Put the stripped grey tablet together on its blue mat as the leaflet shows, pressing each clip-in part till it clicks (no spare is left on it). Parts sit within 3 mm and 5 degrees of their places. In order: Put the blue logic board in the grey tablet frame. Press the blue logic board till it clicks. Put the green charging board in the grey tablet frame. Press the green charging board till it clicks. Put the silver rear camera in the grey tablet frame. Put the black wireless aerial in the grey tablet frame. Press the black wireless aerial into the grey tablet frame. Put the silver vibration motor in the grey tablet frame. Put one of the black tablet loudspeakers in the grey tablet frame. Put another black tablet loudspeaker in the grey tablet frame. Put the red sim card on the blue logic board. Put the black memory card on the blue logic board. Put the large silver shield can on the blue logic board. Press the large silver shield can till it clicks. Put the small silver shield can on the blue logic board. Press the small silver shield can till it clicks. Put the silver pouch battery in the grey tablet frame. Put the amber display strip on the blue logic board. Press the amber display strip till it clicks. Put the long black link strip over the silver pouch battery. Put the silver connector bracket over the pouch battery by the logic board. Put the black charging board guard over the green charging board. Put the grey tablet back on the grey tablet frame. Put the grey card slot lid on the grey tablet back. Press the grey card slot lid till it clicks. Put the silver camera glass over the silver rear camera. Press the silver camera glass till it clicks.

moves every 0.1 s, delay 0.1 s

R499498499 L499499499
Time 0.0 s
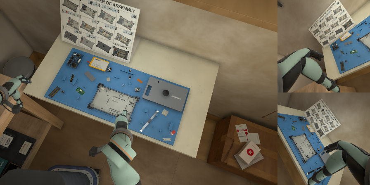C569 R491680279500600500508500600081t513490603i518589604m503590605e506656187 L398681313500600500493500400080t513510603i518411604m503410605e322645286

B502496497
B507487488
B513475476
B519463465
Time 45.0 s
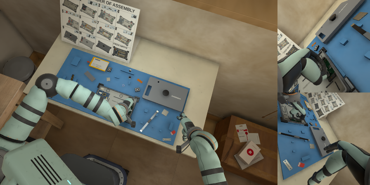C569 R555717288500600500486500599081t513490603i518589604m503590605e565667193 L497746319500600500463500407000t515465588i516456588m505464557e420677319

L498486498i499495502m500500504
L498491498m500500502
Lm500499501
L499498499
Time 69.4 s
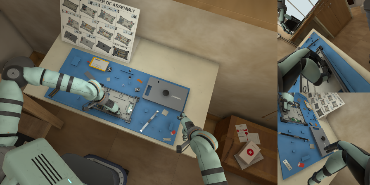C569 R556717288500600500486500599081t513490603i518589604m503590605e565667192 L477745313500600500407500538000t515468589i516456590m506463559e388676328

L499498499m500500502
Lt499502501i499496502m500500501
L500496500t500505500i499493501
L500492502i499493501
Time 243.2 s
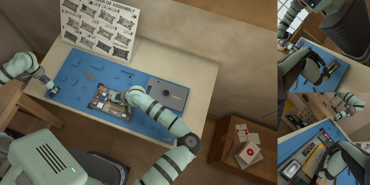C569 R482745324500600500407500536011t514523590i515555591m506537553e554689266 L400741340500600500421500561000t515469590i516451592m505464563e331701307

R501506499t500498500i500501500
Rt499497501i499502501
hold
hold
R501501499t499497502i499503502
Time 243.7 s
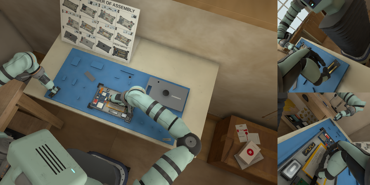C569 R482745324500600501407500536012t514522589i515555590m506537553e554690266 L399741340500600500421500561000t515469590i516451592m505464563e331701307

R501497499i499504502
R501492499t500496502i499504502
R501488499i499503501
R500490498t501500500i500501500m500499503
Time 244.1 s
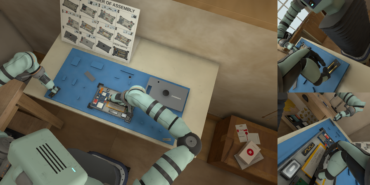C569 R482744324500600500407500536016t513519591i514559592m506537553e554689266 L400741341500600500421500561000t515469590i516451592m505464563e331701307

Rt500502499i500500499m500499506
Rm500499506
Ri500499500m500500505
R501499499t500502500i500498500m500500504
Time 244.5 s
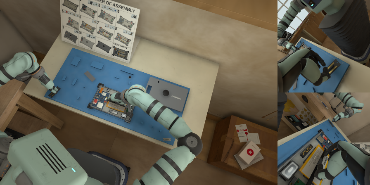C569 R482742324500600500407500536015t514520590i514559591m506536559e554688266 L400741340500600500421500561000t515469590i516451592m505464563e331701307

R504494496500502500500t501504500i501495500
R509489493500504500500t501504500
R519491486500510500500i501495500
R530496478500517500500t500502500i500495500
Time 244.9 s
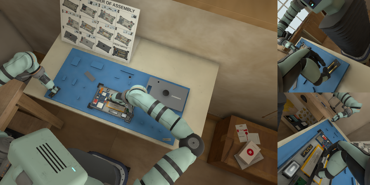C569 R485739322500600500409500541010t514523590i515555591m506536562e558685261 L400741341500600500421500561000t515469590i516451592m505464563e331701307

R537498473500521500500t500502500i500495500
R540499471500522500500t500502500i500495500
R540500471499522500500t500503500
R540499472499522500500t500503500
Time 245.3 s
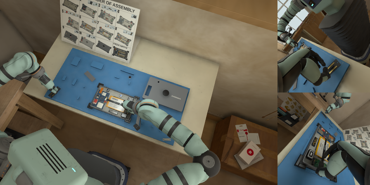C569 R499739312500600501423499564005t515526590i515550591m506536562e566680246 L400741340500600500421500561000t515469590i516451592m505464563e331701307

R540499472500523500500t500503500 L500499499
R540499471500523500500t500504500
R539499471499522500500t500501499i500498499
R539499472499522500500t500501500i500500501
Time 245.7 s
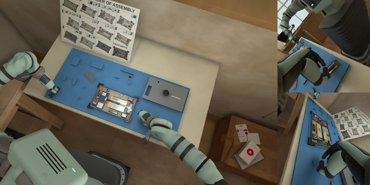C569 R518739298500600501454499589000t515530591i515548591m506536562e572674218 L400741340500600500421500561000t515469590i516451592m505464563e331701307

R540499472499522500500t500501500i500499500
R540499472499522500500i500501500
R537499474500521499500
R533500476500519499500
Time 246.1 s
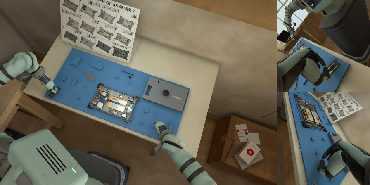C569 R535739285499600501486499599000t515531590i515547591m506536562e568668198 L400741340500600500421500561000t515469590i516451592m505464563e331701307

R523504483499513500500
R511507491499507500500
R504505497
hold
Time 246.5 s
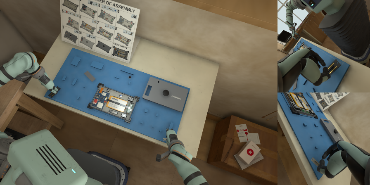C569 R544741279499600500503500600000t515531590i516548591m506536562e566666193 L400741340500600500421500561000t515469590i516451592m505464563e331701307

hold
hold
hold
hold
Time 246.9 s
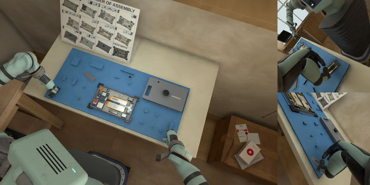C569 R544741279500600500503500600000t515531590i516548591m506536562e566666193 L400741340500600500421500561000t515469590i516451592m505464563e331701307

R500500499
R498505499
R496509500
R496510500
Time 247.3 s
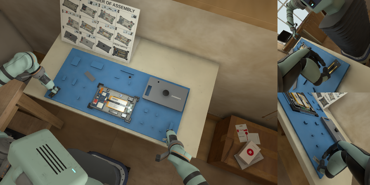C569 R543744279500600500503500600000t515531590i516548591m506536562e567667194 L400741340500600500421500561000t515469590i516451592m505464563e331701307

R498508499
R500504499
R500500499
hold
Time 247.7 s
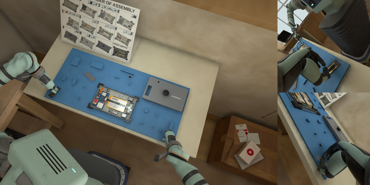C569 R543746279500600500503500600000t515531590i516548591m506536562e567668195 L400741340500600500421500561000t515469590i516451592m505464563e331701307

Rt500502500i500498500
Rt500504500i500496500
Rt500504500i500496500
Rt500504500i501496500
Rt500500499i500499499
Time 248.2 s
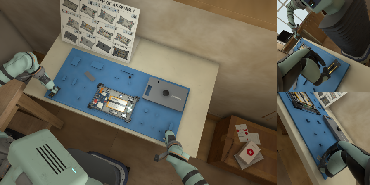C569 R543746279500600500503500600000t515534591i516545592m506536562e567668195 L400741340500600500421500561000t515469590i516451592m505464563e331701307

Rt501502498i501497498m500500499
Rm500500498
Rt500504498m500500497
Rt500504498i500497498
R499496499t500505498i500496498m500500497
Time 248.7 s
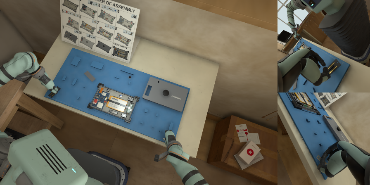C569 R543746279500600500503500600000t515534590i516544591m506536560e567668195 L400741340500600500421500561000t515469590i516451592m505464563e331701307

R499494499
R500492499t501506497i501495497m500500497
R500492499i501494497
R500494499m500500497
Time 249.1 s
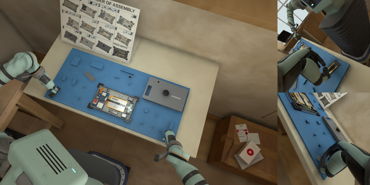C569 R543745279500600500503500600000t514534590i516545592m506536557e567668195 L400741340500600500421500561000t515469590i516451592m505464563e331701307

hold
hold
Rm500501499
R499498499
R495493501501498500500
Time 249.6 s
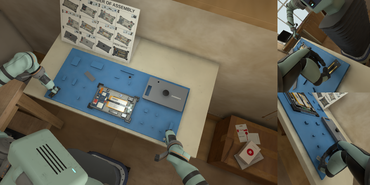C569 R543743279500600500503500600000t514534590i516544592m506537554e567667194 L400741340500600500421500561000t515469590i516451592m505464563e331701307

R490488505501496500500
R478490513500491500500
R466495521500485500500
R460498525500483500500e510512544
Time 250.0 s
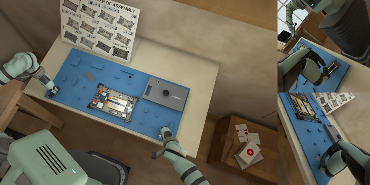C569 R533740285500600500489500599000t514534590i516544592m506537553e569670202 L400741340500600500421500561000t515469590i516451592m505464563e331701307

R457499526500482500500e507511550
R456498525500481500500e503513552
R457498524501482500500
R457498524501482500500
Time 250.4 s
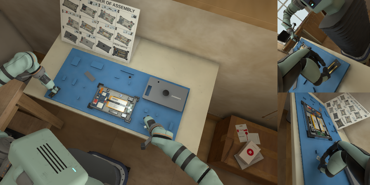C569 R515740297500600500462500592000t514534590i516544592m506537553e571675223 L400741341500600500421500561000t515469590i516451592m505464563e331701307

R457499525501482500500
R457499526501481501500
R458499525500481501500
R458498525501482500500
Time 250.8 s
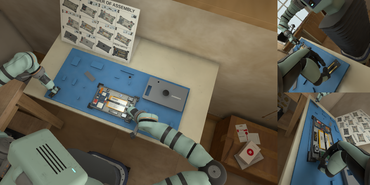C569 R496740309500600499437501578000t514534590i516544592m506537553e566680246 L400741341500600500421500561000t515469590i516451592m505464563e331701307

R457498525501482500500
R457498525501482501500
R458498525501482501500
R461498523501483500500
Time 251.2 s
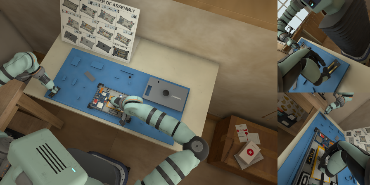C569 R480740320500600500420500560000t514534590i516544592m506537553e557682261 L400741340500600500421500561000t515469590i516451592m505464563e331701307

R466499520501486501500
R478503514501490501500e479509519
R490507507501495500500
R497505502
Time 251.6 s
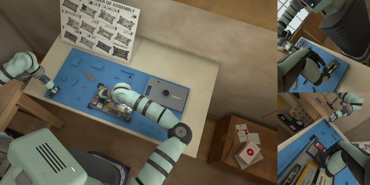C569 R467742328501600500410501543000t514534590i516544592m506537553e544687275 L399741341500600500421500561000t515469590i516451592m505464563e331701307

hold
hold
hold
R500501499500500501500
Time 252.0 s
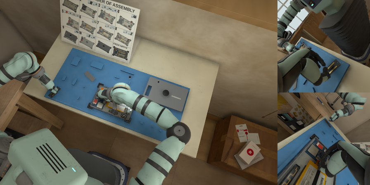C569 R466743329500600500410500543000t514534590i516544592m506537553e544687275 L400741340500600500421500561000t515469590i516451592m505464563e331701307

R500503498
R500504498
R501504499
R501504499
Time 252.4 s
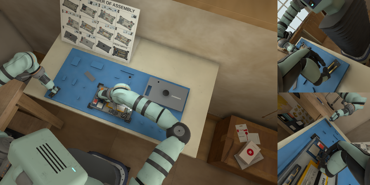C569 R466744328499600501410499543000t515534590i516544592m506537553e544688275 L400741340500600500421500561000t515469590i516451592m505464563e331701307

R501506499
R501508499
R501509499
hold
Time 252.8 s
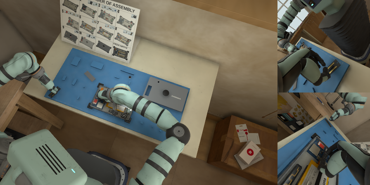C569 R466745328499600501410499544000t515533589i516544590m506537553e544689275 L400741340500600500421500561000t515469590i516451592m505464563e331701307

hold
R501499500500500500500
hold
hold
hold
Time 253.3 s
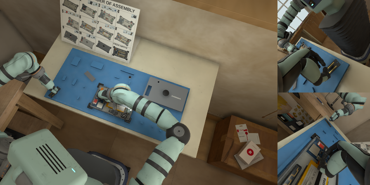C569 R466744329499600501410499544000t515533590i516544591m506537553e544689275 L400741341500600500421500561000t515469590i516451592m505464563e331701307

R500499499
hold
hold
hold
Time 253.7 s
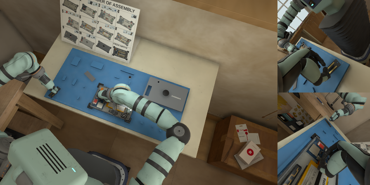C569 R466744329499600501410499544000t515533590i516544591m506537553e544689275 L400741340500600500421500561000t515469590i516451592m505464563e331701307

R500498499
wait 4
R500501499t500504498i500497498
R501506499t500501500i500499500
R501508499t500499500i500501500
R501508499499499499500t500498501i500502501
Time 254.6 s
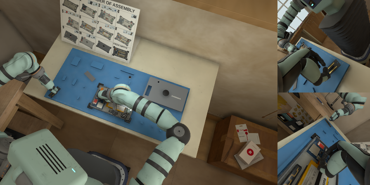C569 R466745329499600501410498544000t515532590i516544590m506537553e544689275 L399741340500600500421500561000t515469590i516451592m505464563e331701307

Rt500497501i499503501
Rt500496502i499504502
Rt500493502i499509502m500499503
R501506498t500491503i498511503m500499504
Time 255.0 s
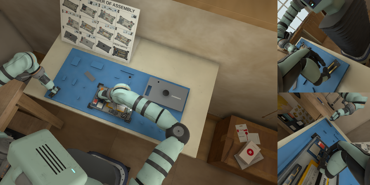C569 R466745329499600500410499543000t515532588i516544589m506537554e544690275 L400741340500600500421500561000t515469590i516451592m505464563e331701307

Rt500490504i498512504m500500505
Rt500490505i498511505m500500505
R502503498t500490505i500502501m499500505
R502500498t500490505
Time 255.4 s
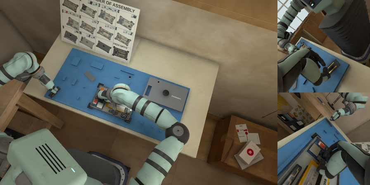C569 R466745329500600500410500543004t515529587i515554591m506536560e544690275 L399741340500600500421500561000t515469590i516451592m505464563e331701307

R502498498t500490505i500499501
R502496499i500498500
R501493499t500497502i500498500
R502489498t500498501
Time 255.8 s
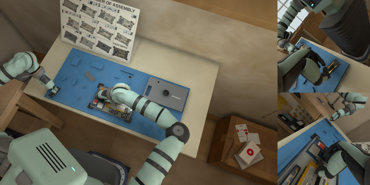C569 R466745329500600500410500543011t515522591i515554592m505536562e544689275 L400741341500600500421500561000t515469590i516451592m505464563e331701307

R501490497t500505499i500498499
R500494498t500506499
Rt500505499
hold
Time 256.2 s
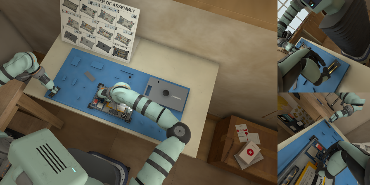C569 R466742328500600500410500543006t515526591i515552591m505536562e544687275 L400741340500600500421500561000t515469590i516451592m505464563e331701307

hold
R501491498t499494500i499506500 L500504497500501500500
R502482498500501500500 L500510495
R507474497500503500500 L500510496
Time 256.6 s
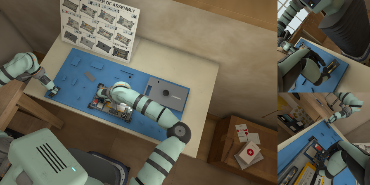C569 R466738328500600500410500543011t514523591i514556592m505536562e544685275 L399744340500600500421500561000t515469590i516451592m505464563e330702307

R514470495500506500500 L500508497
R528476492500513500500 L501504498
R540486488500518500500 Lt500498500i500503500
R546492487500520500500 Lt500495500i500505500
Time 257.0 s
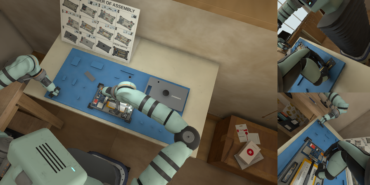C569 R475729326500600500417500556014t514521591i514558592m505536562e550678269 L399746340500600500421500562000t515469590i516452592m505464563e330704306

R547494487500521500500
R547496487500522500500 Lt500498500
R547496487499522500500e519489464 Lt500499498i500502498m500500499
R547496487499521500500e516489464 L500497499t501497498i501504497m500500498
